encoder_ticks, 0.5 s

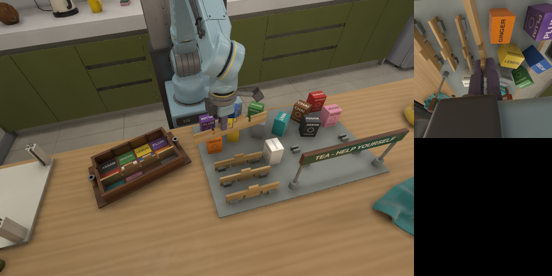R joints -1 17 4 114 -17 58 72, 481 30 145, 0 0 -100, -99 -14 0, 5. Torso joints 430. Base. Camera 899 -95 555, -68 13 -72, 24 97 -6
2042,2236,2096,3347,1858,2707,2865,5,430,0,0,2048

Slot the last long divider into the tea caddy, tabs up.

2195,2219,2051,3372,1873,2699,2617,2,430,0,0,2048
